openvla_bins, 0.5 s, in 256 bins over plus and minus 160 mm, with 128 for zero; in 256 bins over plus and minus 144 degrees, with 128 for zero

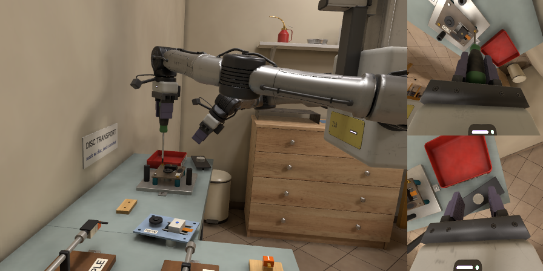R -15 7 1171, -60 74 31, 26 -18 95, 50. L -128 -69 985, -6 98 20, -48 -20 85, 29. Base. Camera 350, 5 -98 -20

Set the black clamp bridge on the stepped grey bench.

128 128 128 128 128 128 135 128 134 129 128 127 128 1 128 128 128
